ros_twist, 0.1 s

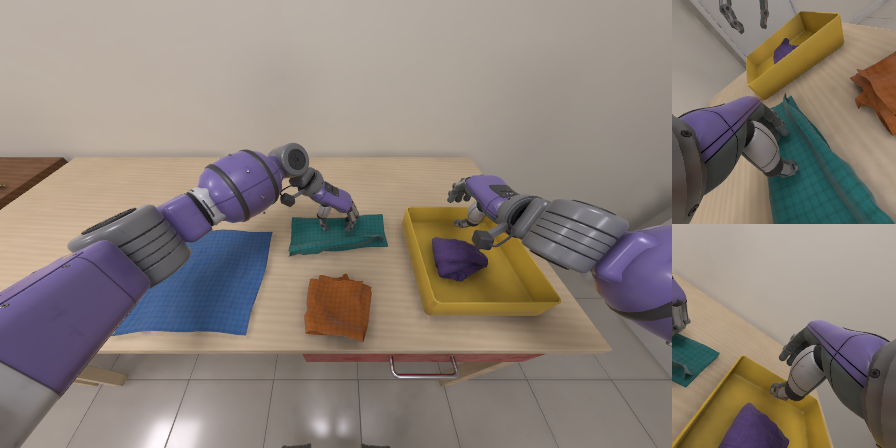R 518 -260 954, 42 0 -91, 91 1 42, 39, tips 15 20 124, 21 74 125, 4 74 126, -12 75 121. L 575 -1 834, 0 1 -100, -4 100 1, 43, tips 15 -18 125, 21 -76 125, 4 -76 125, -13 -77 122. Base. Head 0 48. Camera 171 0 1292, 67 0 -74, 0 -100 0

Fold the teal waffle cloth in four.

right_twist: {linear: {x: 0.000, y: 0.000, z: 0.000}, angular: {x: 0.00, y: 0.00, z: 0.00}}
right_gripper: {position: 0.040}
right_thumb: {thumb_x: 0.000, thumb_y: 0.000, thumb_z: 0.000}
right_index: {index_x: 0.000, index_y: 0.000, index_z: 0.000}
right_middle: {middle_x: 0.000, middle_y: 0.000, middle_z: 0.000}
right_ring: {ring_x: 0.000, ring_y: 0.000, ring_z: 0.000}
left_twist: {linear: {x: -0.020, y: -0.012, z: -0.033}, angular: {x: 0.00, y: 0.00, z: 0.00}}
left_gripper: {position: 0.043}
left_thumb: {thumb_x: 0.000, thumb_y: 0.000, thumb_z: 0.000}
left_index: {index_x: 0.000, index_y: 0.000, index_z: 0.000}
left_middle: {middle_x: 0.000, middle_y: 0.000, middle_z: 0.000}
left_ring: {ring_x: 0.000, ring_y: 0.000, ring_z: 0.000}
cmd_vel: {linear: {x: 0.000, y: 0.000}, angular: {z: 0.00}}
head: {pan: 0.00, tilt: 0.00}
